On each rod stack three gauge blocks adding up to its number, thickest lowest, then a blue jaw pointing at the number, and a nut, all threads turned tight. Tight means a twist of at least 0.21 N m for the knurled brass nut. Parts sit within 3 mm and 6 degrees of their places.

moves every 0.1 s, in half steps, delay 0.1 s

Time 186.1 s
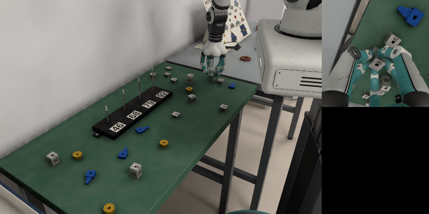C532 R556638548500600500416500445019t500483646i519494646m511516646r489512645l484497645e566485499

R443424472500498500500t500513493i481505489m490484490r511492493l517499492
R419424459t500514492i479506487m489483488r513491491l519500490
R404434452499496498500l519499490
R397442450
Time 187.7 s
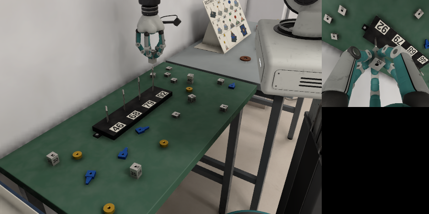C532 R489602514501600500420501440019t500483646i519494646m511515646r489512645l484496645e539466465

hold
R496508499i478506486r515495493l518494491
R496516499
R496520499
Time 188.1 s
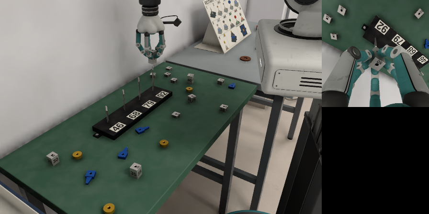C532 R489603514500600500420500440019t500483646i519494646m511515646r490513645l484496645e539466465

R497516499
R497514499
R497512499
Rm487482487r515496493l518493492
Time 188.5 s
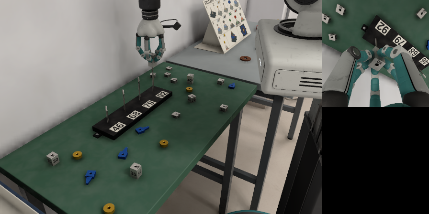C532 R489606514500600500420500440019t500483646i519494646m511515646r490513645l484496646e538468467

hold
hold
R497520497
R497540497t500516491r516497494l518492491
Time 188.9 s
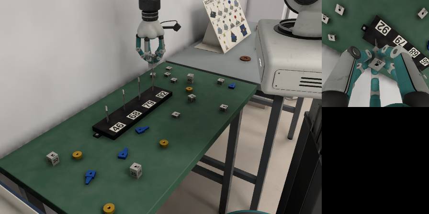C532 R489607514500600500420500440019t500483646i519494646m511515646r489513645l484496646e538468467

R497558499
R497568499
R497574497
R499572496
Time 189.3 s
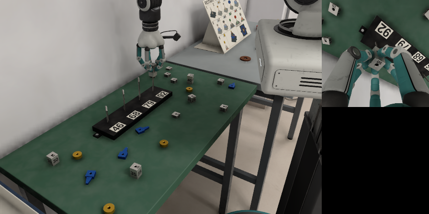C532 R489618514500600500420500440019t500483646i519494646m511515646r490513645l484496646e533475471

R499566498
R499558498
R497540497
R497522497
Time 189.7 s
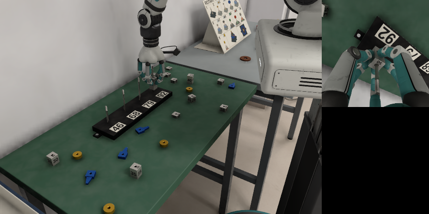C532 R489632514501600500420500440019t500483646i519494646m511515646r489513646l484496646e528484475

hold
R499502498
hold
hold
R497504497t500512493i482505490m491485490r508495495l512499494
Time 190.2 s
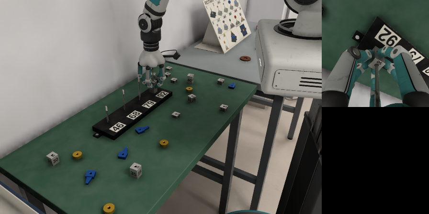C532 R489635514500600500420500440019t500483646i519494646m511515646r490513646l484496646e528486476

R497504497500502500500t500504498i494502497m497495497r504499498l505498498
Rt500499500i501500500m500501500r500501500l500499500
Rr500501500l500499500
Rm500501500r500501500l499499500
R499502498t500500499i500500499m500501500r500501500
R499484498t500498500i502499500m502502500r499503500l497498500
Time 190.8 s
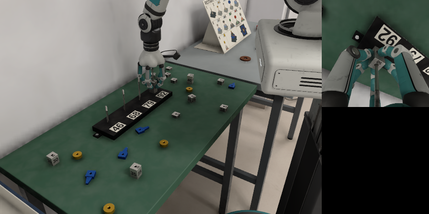C532 R489635514500600500420500440023t500481647i521493647m512517646r488514646l482496646e527486476

R497460499500502500500t500492500i507498500m505506500r497507500l492496500
R497432499t500490500i508497500m506507500r495510500l490495499
R497414499t500493500i506498500m504505500r496507501l493497500
R499406498i502499500m501502500
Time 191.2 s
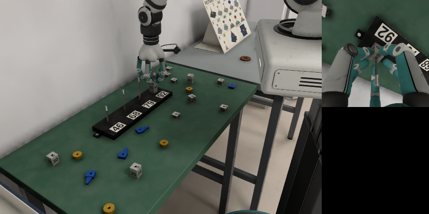C532 R489626514500600500419500441035t500474647i526492646m515521646r486519646l476493646e531480473

R506412504i499500500
R537440527
R573478550
R592518560499502498500
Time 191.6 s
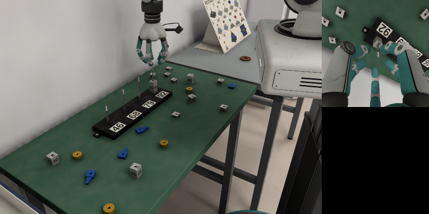C532 R493608517500600501419500441041t500471647i527491646m517523646r483523647l473491646e539468469

R594544560499504498500
R591556559500506500500
R589558557502506499500
R586560556502504499500
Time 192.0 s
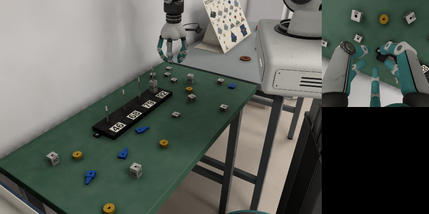C532 R513615530500600499418499443041t500471647i527491646m517523646r483523647l473491646e547471479

R577560549
R552554532502502499500
R523544515
R505526502
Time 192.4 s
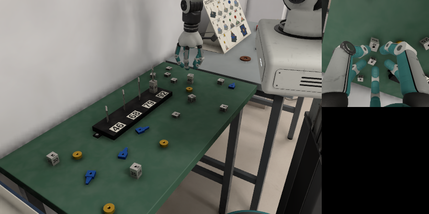C532 R530627541499600500416499445041t500471647i527491646m517523646r483523647l473491646e553479490

hold
R497502499
hold
R497504499499500498500
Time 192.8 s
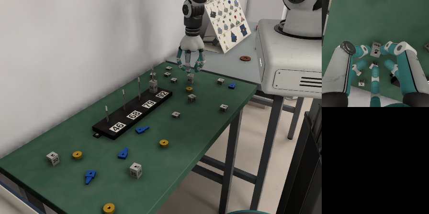C532 R531630542500600500416500445041t500471647i527491646m517523646r483523647l473491646e553481491

R497518499
R497536499500502500500
R497548499
R497550499
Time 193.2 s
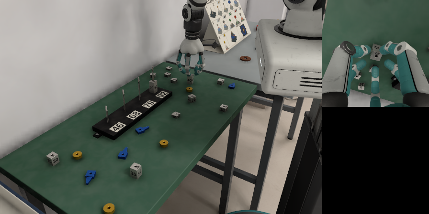C532 R531635542500600500416500446041t500471647i527491646m517523646r483523647l473491646e552484493

R497540499
R499526496
R497512497
R497506497
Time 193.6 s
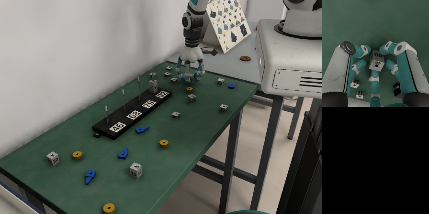C532 R531643542500600500416500446041t500471647i527491646m517523646r483523647l473491646e550490496

R497502499
hold
Rt500502500m500499500r501499500l501500500
Rt500505500i496502500m498497500r503496500l504501500
Rt500505500
Rt500505500m498497500r503496500l504501500
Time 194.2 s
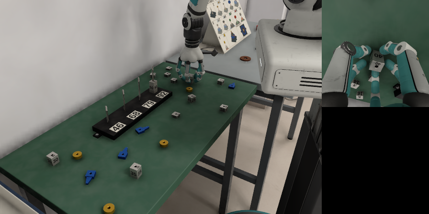C532 R531643542500600500416500446039t500473647i526491646m516523646r484522647l473491646e550490496

Rt500505500i496501500m497497500r503496500l505501500
Rt500505500i496501500m498497500r503496500l504501500
Rt500505500m497497500r503496500l505502500
Rt500501500i496501500m498496500r503496500l505502500
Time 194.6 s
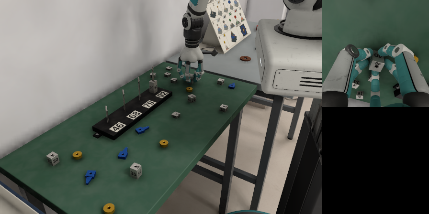C532 R531643542500600500416500446028t500479647i522493646m514519646r487517647l478493647e550490496

Ri496501500m498496500l505502500
Ri496501500m501500500r500500499l503501500
Rt500503499i499501499m499498499r502497498l502501499
Rt500508496i492503495m494492495r507491494l509504494
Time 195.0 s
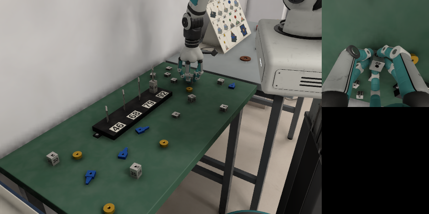C532 R531643542500600500416500446025t500480647i519493647m513518647r488516647l482494648e550490496

Rt500514493i485505491m489485490r512484490l517506490
Rt500516492i480507488m486481487r514481487l521508487
R497498499t500514492l519508488
R497482497t500513493i480507488m486482487l516509489
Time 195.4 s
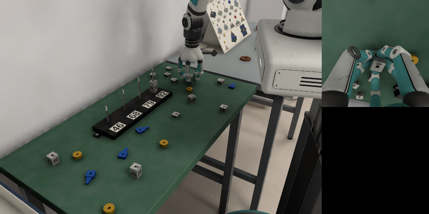C532 R531643542500600500416500446021t500484646i518494646m513517646r490514646l486493645e550490496

R491460493l515510490
R470438477499502498500
R448422457499504498500r514483487l514510490
R433418443500506500500
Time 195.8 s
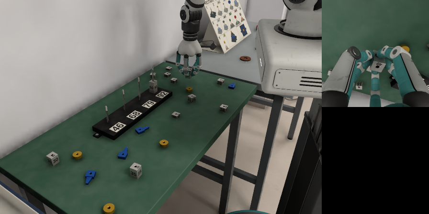C532 R527633539500600500415500447020t500484646i518494646m512517646r489514646l486493645e550484492

R426422437500508500500
R424424436500510500500l514511490
R422424437500514500500
R419434434497514499500
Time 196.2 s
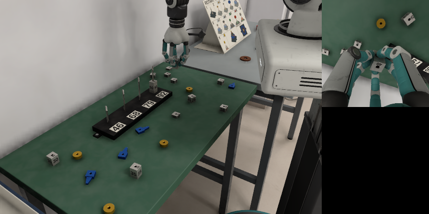C532 R512615526500600501412500453021t500484646i518494646m512517646r490514646l486494645e546470478

R415448429497514499500m487481487l513512490
R407466425498514501500
R403484420498512501500
R406500421500510500500
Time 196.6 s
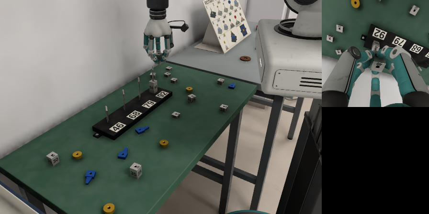C532 R494605510500600500407500462021t500484646i518494646m513517646r490514646l486494645e542464465

R412512427500508500500
R437522448
R464526471r515483487l513513491
R484518486
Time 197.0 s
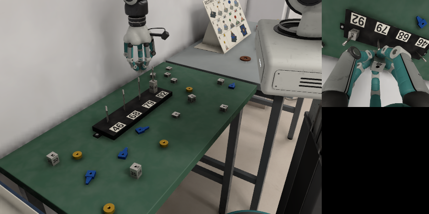C532 R478607496501600500406501467021t500484646i518494646m513517646r490514646l486494645e533467459

hold
Rt501511493i480508487m486481486l512513490
hold
R496504499
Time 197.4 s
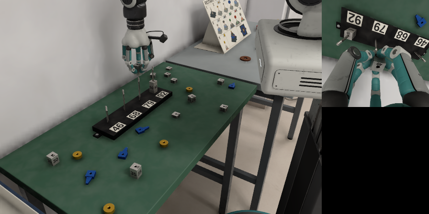C532 R477609495500600500406500467021t500484645i518494646m513517647r491515647l486495645e531469459

R496510499500502500500t501511494m485481486l512512491
R496518501
R498520501t501510495r514482487l511512491
R497516499
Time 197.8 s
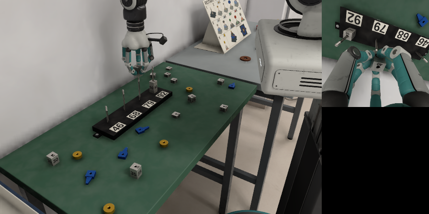C532 R477611496500600500405500467021t500484645i518494646m513517647r491515647l486495645e530470459

R497512497
R497512497
hold
R497504499
